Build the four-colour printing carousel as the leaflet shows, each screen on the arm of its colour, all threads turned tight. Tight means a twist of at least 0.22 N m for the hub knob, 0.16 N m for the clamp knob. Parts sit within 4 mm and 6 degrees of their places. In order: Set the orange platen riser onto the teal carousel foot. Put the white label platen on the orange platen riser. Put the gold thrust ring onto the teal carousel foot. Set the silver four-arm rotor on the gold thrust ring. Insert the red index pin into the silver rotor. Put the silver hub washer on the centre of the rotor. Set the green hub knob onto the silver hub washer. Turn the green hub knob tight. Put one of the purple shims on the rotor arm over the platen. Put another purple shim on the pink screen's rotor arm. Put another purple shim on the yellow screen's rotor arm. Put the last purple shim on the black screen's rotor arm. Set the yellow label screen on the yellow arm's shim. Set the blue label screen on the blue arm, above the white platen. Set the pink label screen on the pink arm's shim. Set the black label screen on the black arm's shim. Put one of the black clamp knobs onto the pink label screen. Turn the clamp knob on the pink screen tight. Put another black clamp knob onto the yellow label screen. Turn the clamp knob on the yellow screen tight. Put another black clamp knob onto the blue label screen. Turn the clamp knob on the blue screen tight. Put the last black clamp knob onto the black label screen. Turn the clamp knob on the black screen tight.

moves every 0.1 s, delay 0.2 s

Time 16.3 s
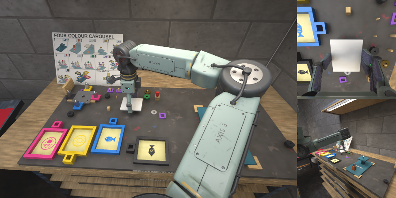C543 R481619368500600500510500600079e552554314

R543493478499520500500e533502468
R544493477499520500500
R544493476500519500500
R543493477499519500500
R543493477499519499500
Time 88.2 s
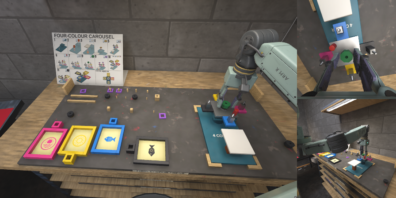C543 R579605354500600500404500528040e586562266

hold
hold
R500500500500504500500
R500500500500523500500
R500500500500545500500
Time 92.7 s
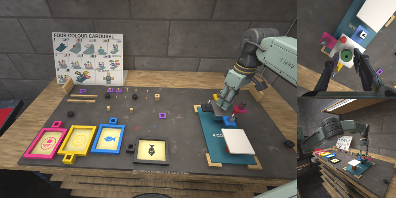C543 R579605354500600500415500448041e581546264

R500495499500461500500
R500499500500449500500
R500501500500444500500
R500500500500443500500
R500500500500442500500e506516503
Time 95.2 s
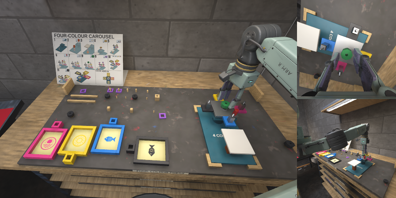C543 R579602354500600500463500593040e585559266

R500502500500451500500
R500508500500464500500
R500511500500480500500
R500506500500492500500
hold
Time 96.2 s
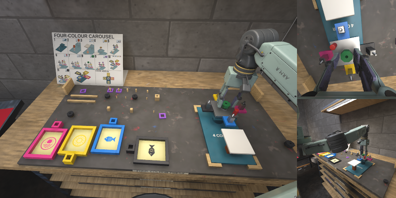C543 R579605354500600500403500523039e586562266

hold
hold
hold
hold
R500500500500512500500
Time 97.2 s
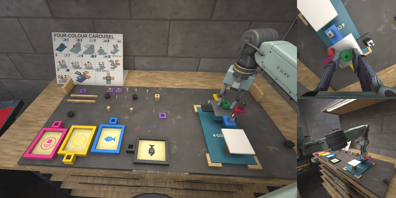C543 R579605354500600500426500567032e585559265

R501500500500557500500
R500500500500557500500
R500500500500557500500
R500500500500557500500
R501500500500557500500
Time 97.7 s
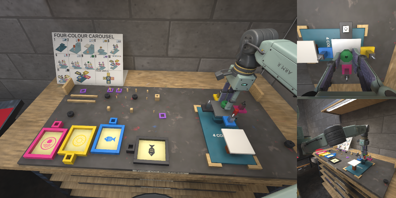C543 R579605354500600500517500599032e584554264

R501500499500558500500e500498499
R500500499500558500500
R500500499500557500500e502505500
R500500499500556500500
R500500500500558500500e499498500
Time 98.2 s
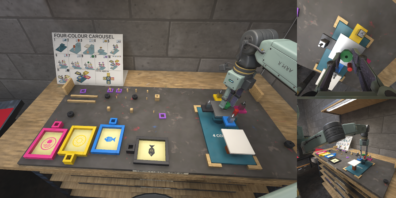C543 R579606354500600500592500538032e583550264

R500500499500557500500e500500500
R500500499500557500500e501503500
R500500499500545500500
R500500499500524500500
hold
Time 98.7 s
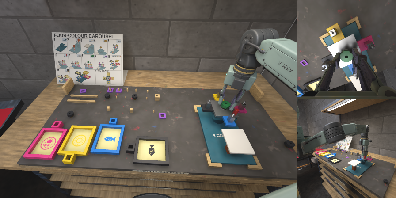C543 R579605354500600500583500444032e583550264

hold
R500500500500502500510
R500500500500502500509
hold
R500499500
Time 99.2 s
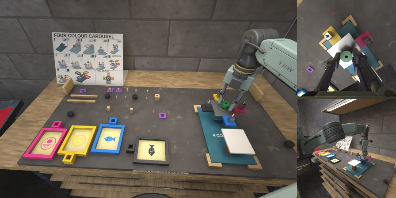C543 R579605354500600500575500434036e583550264

R500498500
R499490500
R495481500500499500500
R482470502500494500500
R468467504500488500500
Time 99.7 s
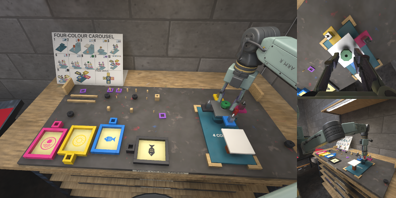C543 R579603354500600500575500433042e582549264

R455476506500484500500
R447489507499483500500e495499517
R442501507499483500500e497506521
R443509507500484500503
R447519507500484500500
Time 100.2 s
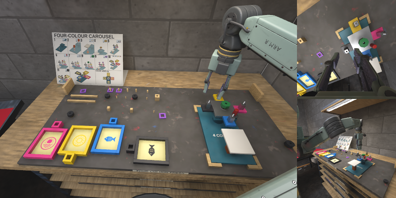C543 R559592357500600500588500452042e579544269

R451528506500484501500
R454535506500484501500
R456537506500484501500
R457539505500483501500
R461539505500484500500
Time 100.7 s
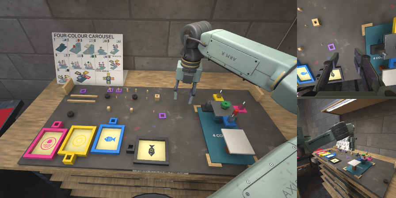C543 R532605360500600500598499480045e577549280

R468539504500487500500
R479534502500491500500
R490521501501495501500
hold
R500500500
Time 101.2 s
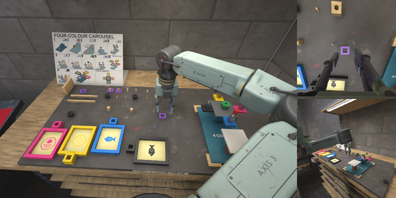C543 R517623362501600499600499502045e574557292

R501499500500500500500
R500501500
R500510500
R499520500
R499521500
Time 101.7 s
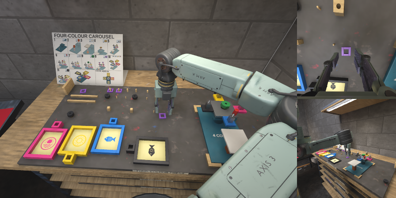C543 R516624362500600500600500503045e574558292

R500515500
R500507500
hold
hold
R500500500500500500460
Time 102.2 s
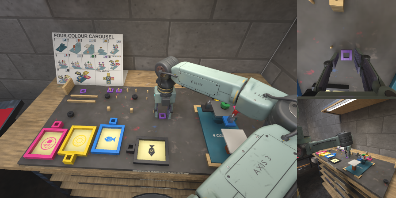C543 R516632362500600500600500503045e574562293

R501500500500500500460
R501500500500500500460
R500500500500500500462
hold
hold
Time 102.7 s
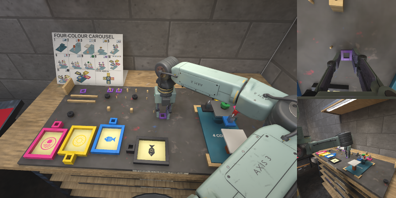C543 R516632362500600500600500503031e574562293

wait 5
R501501500
hold
hold
R500492500
R501482500
R506471498500501500500
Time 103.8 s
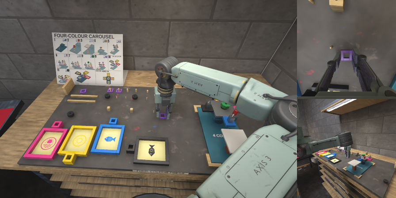C543 R516632362500600500600500503031e574562293

R513466495
R524464490500501500500
R534464486500501500500
R539466484500502500500
R540467484499502500500
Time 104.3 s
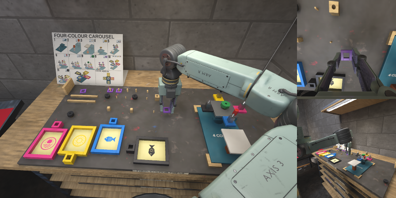C543 R521618360500600500600500502031e576556287

R541467483e509493469
R540468483499501500500
R542468483500502500500
R543470483
R545478482499502499500
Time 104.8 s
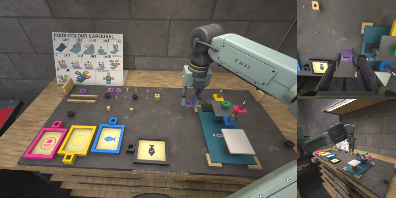C543 R542600351500600500600500499031e581550270

R548486480
R549496480500501500500
R549502480500502500500
R541511484
R528516489
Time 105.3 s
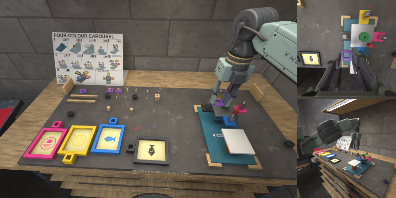C543 R565590342500600500600500497031e584549255

R515513494
hold
hold
hold
R499505501
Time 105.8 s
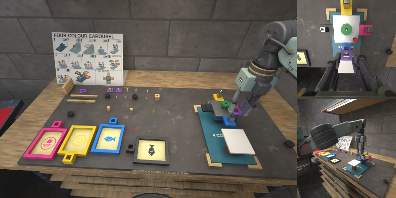C543 R578595336500600500600500495031e586553248

R499509501
R500512501
R500512500
R500513500
R500513500
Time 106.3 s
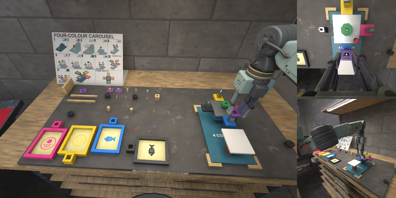C543 R578598337500600500600500495031e586555249

R500515500
R500515500
R500514500
R500512500
R499508500
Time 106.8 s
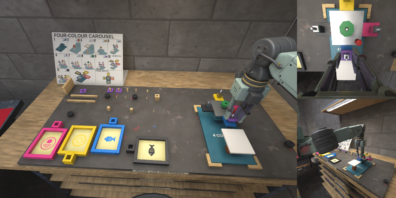C543 R578606337500600500600500495031e587558248

hold
hold
R500500500
R500500500500500500510
R500500500500500500509
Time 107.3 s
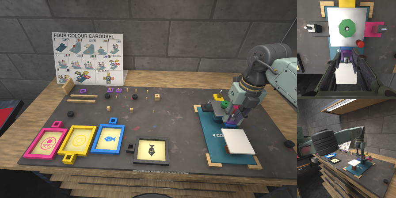C543 R578609337500600500600500495031e588560248

hold
hold
R500496500
R500488500
R500482500
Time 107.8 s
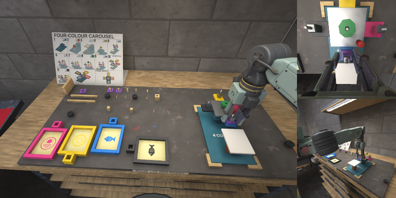C543 R578609337500600500600500495040e588560248

R500479500
R499479501500501500500
R496477503500502500500
R487478508500505500500
R471480517500510500500
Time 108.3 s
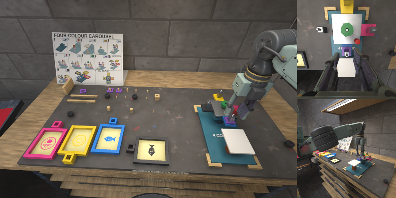C543 R577599337500600500600500494040e586555248

R459486525500515500500
R453492529500517500500
R453498528500517500500
R451500529500518500500
R451503529500518500500e488498540
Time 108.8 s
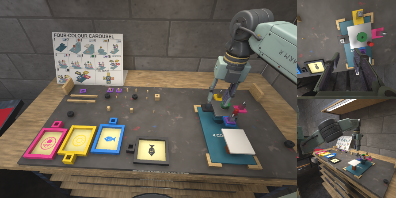C543 R560592347500600500596500473040e582547259

R452506529500517501500e490508542
R452510529501517501503e487507541
R453513528501518500500e482501539
R453513528501518500500e480504540
R454513528501517500500e481513541
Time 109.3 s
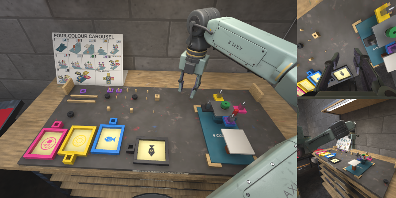C543 R535595362500600500583500444043e576546280

R452514529500518500500e477512541
R453514528500518500500
R453513528501518500500
R453513528501517500500
R453513528501517500500
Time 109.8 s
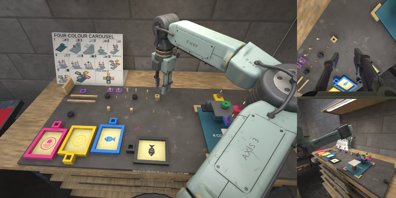C543 R511602377500600499562499421043e564550301

R453514528501517500500
R453513528501518500500
R454513528501518500500
R453513528501517501503
R453514529501517501500
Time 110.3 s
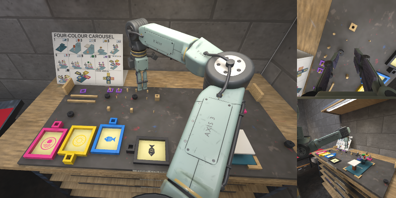C543 R487609391500600499534499406043e544552318

R455515528501517500500
R455518528501518500500
R461522524501516500500
R470526518501512500500
R483523511501508500500
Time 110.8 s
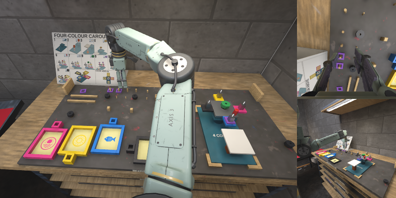C543 R463617405500600499504499400046e518558331

R494513505
hold
hold
hold
R500510501
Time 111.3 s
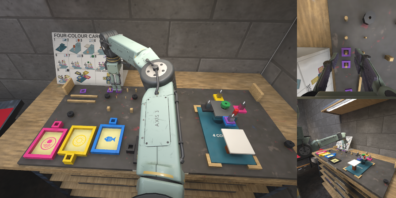C543 R457624409500600500495500400046e507564334

R499520501
R499522500
R500515500
R501507500
hold
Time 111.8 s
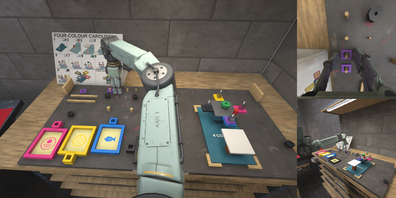C543 R457631409500600500495500400046e507567334

hold
R500500500500500500460
R500500500500500500460
R500500500500500500460
R500500500500500500460
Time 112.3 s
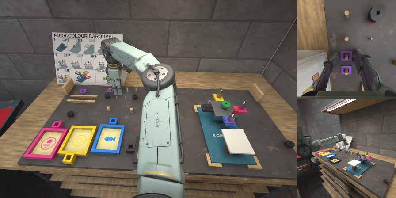C543 R457632409500600500495500400043e508568334

hold
hold
hold
hold
hold
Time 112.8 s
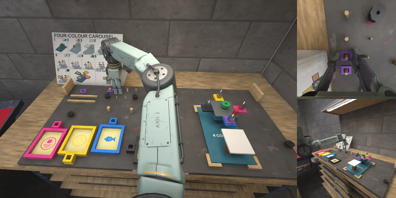C543 R457632409500600500495500400031e508568334

hold
R500491500
R501480500
R509470496
R520468492
R535473487
R546481482
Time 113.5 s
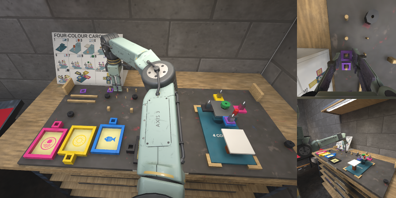C543 R458625409500600500495500400031e509564334

R553486479
R553486478
R553486478
R552486479
R553486479e541492474
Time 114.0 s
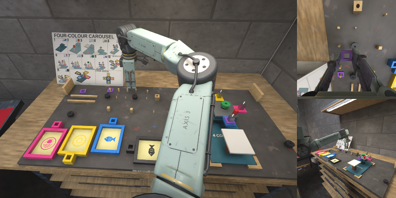C543 R480615400500600501495501400031e532555325

R552487480
R554487479
R554486479
R551486479e532504472
R552486479e531508472
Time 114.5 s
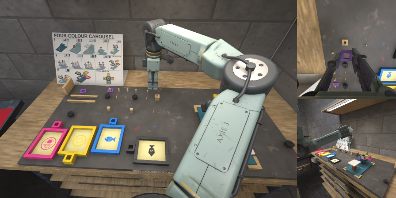C543 R508608389500600501495501400031e554550311

R551487479
R552486479
R552486479
R552487480
R553487479
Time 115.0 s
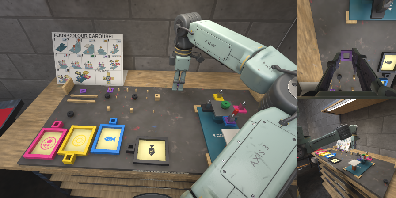C543 R534600378500600501495501400031e569550295

R552486479
R552487480
R553489480
R553492479
R553495478
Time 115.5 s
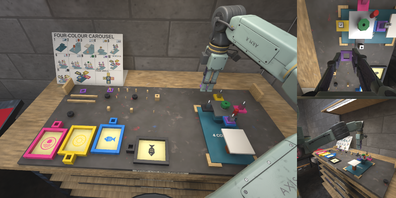C543 R561593367500600500495500400031e577548280

R554499478
R552504479
R543511483
R530515488
R516512494
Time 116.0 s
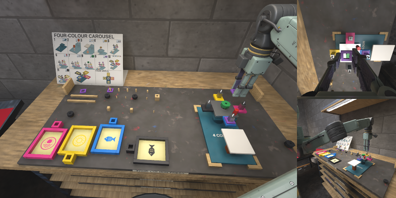C543 R588591356499600500495500400031e581550268

hold
hold
hold
hold
R500505500
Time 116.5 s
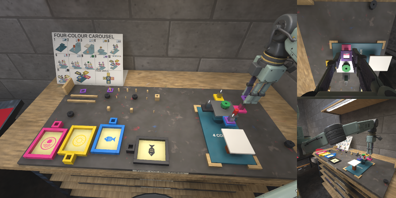C543 R597596353500600500495500400031e583552265

R500509500
R500513500
R500512500
R500513500
R500513500
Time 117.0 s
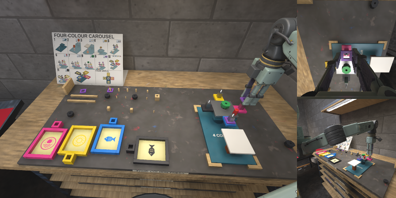C543 R597599353500600500495500400031e584553265

R500514500
R500514500
R500514500
R500513500
R500508500
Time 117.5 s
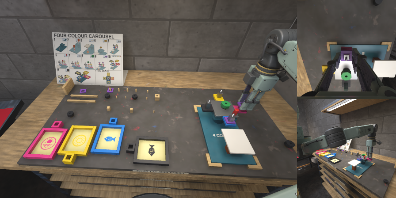C543 R597606353500600500495500400031e585556264

hold
hold
R500500500500500500510
R500500500500500500508
hold
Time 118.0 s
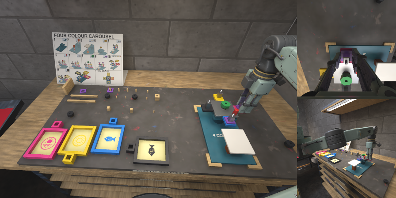C543 R597609353500600500495500400031e585558264

hold
R500499500
R500494500
R500487500
R500482500
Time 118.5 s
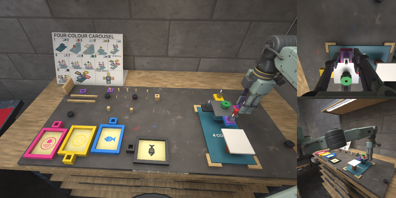C543 R597609353500600500495500400039e585558264

R500481501
R500482501
R500482500
R500481500
R500480500
